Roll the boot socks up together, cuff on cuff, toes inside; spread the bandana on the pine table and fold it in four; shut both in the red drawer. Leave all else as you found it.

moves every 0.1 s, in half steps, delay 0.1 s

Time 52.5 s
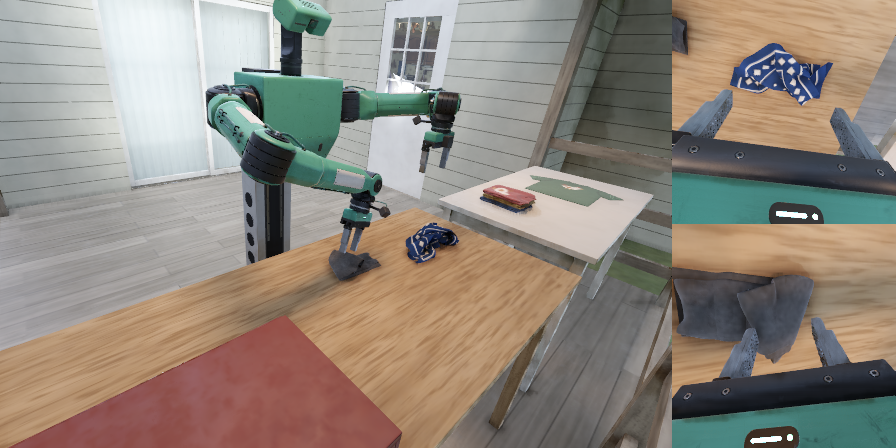C526 R516632470483595475445470422066e463549424 L588578527500600500576501565110e607532617

R487492486534500477506
R487492484532500477500
R487492486531502480500
R490494490523502483500
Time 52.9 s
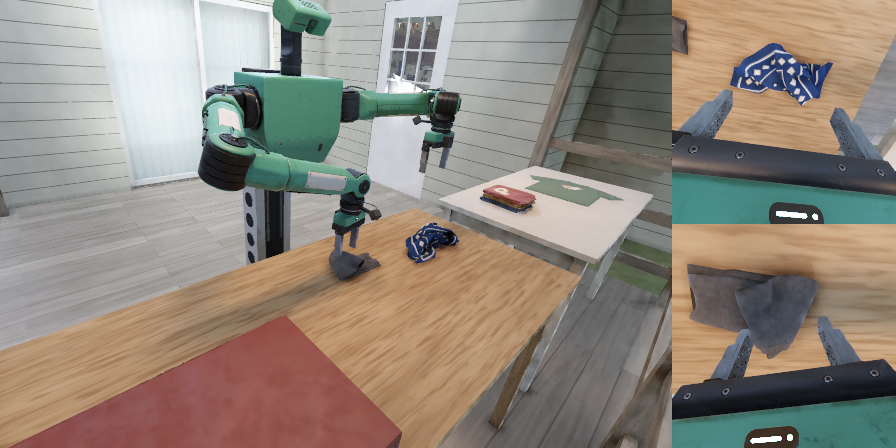C526 R514630466500600501443501418073e439552415 L588578526500600500576501565110e607532617

R493496495516500489500
R498496498
R498498500504500497503
hold
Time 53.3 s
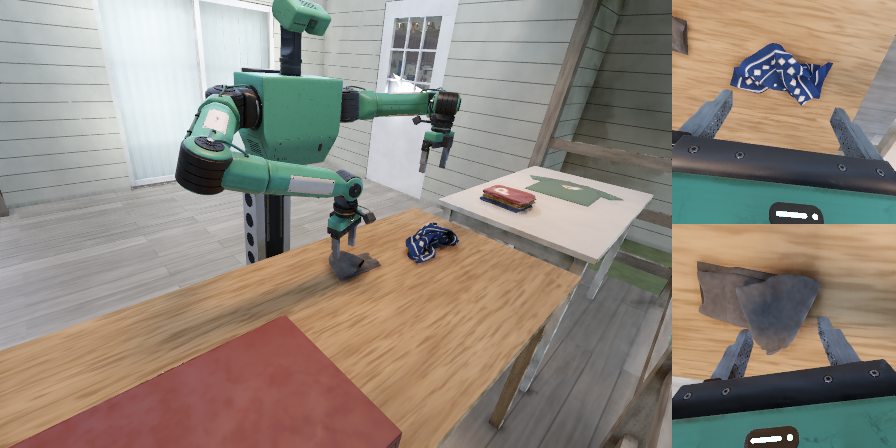C526 R514629466506599508443510419074e433553414 L588578526500600500576501565110e607532617

hold
hold
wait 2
R492506500500514500500
R484516499502528498496
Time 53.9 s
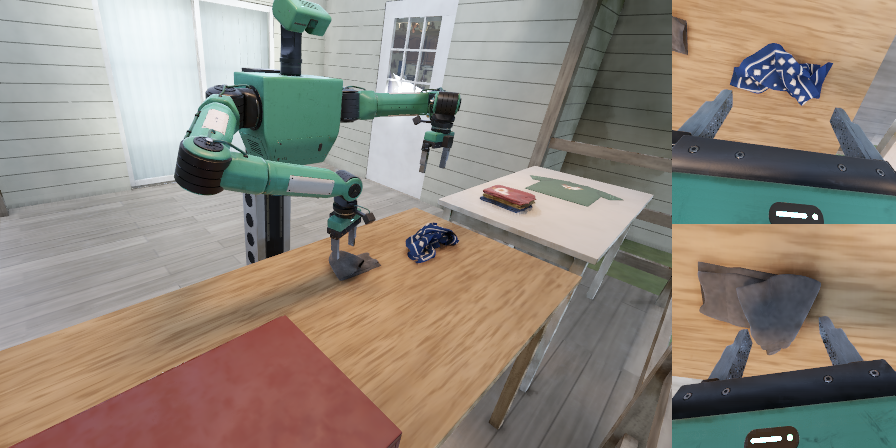C526 R513629466506599509443511419076e432553414 L588578526500600500576501565110e607532617

R477530498503540495500
R477542497505546495500
R481546498504532497500
R490544500502516498500
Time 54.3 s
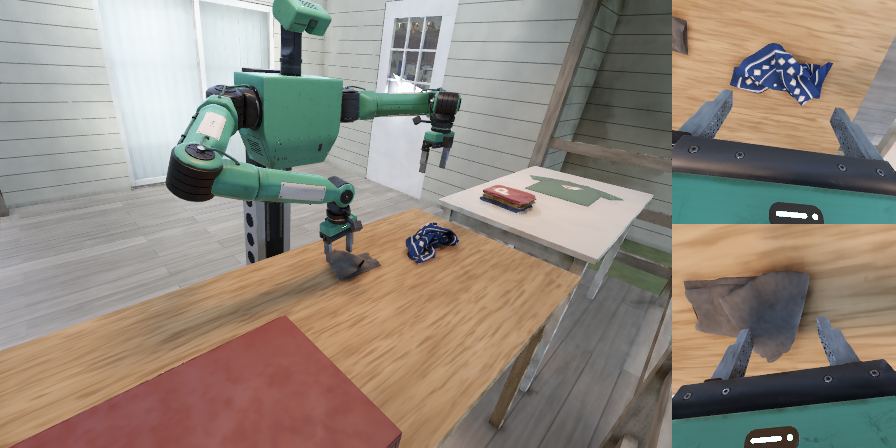C526 R510635465511599509424514436072e427558414 L587578526500600500576501565110e607532617

R496526501
Re504500501
hold
R498498500
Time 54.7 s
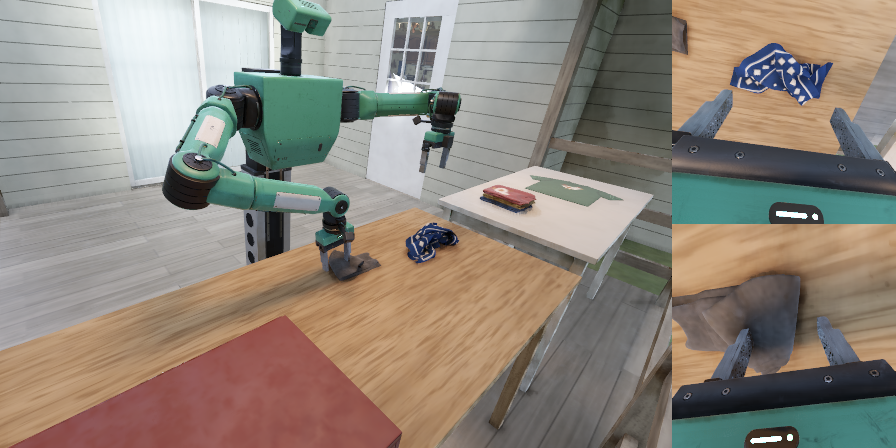C526 R509641465512599509420515442072e425561414 L588578526500600500576501565110e607531617

R498502500
R498520500
R498540500
R498538502
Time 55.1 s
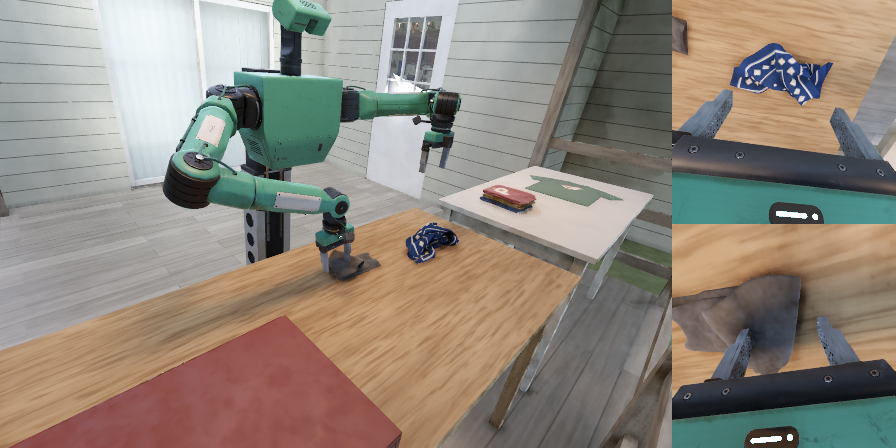C526 R509644465512599509420515442072e426563415 L588578526500600500576500565110e607532617

R498520500
R496510499
R496506499499500504482
R498504500
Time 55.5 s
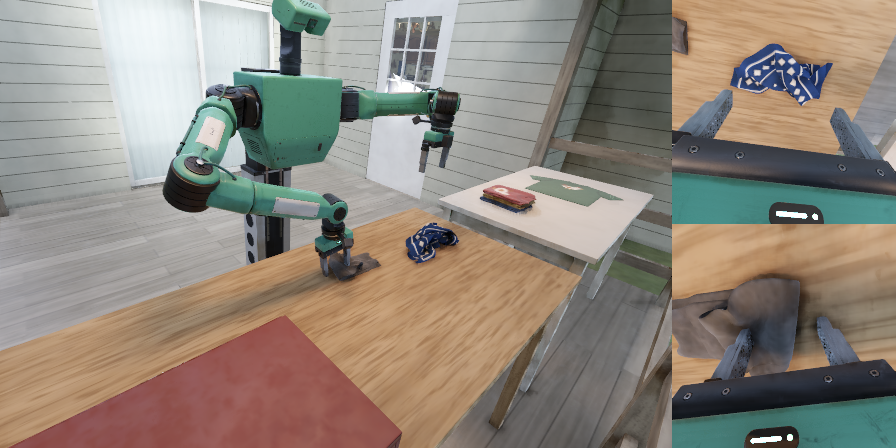C526 R509646465514599510420517442072e425564415 L587578527500600500576500565110e607532617

R498506502496502503468
R501508504496502503500
R504510507497500505490
R508508509499500504490
